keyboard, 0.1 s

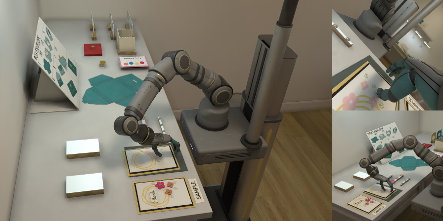R 63 874 958, 24 97 7, 93 -24 26, 45, tips 13 19 103, 18 77 105, 4 76 105. Base. Camera 900, 4 58 81, 100 -7 0

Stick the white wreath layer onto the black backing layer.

> a11 r6 w12 j1
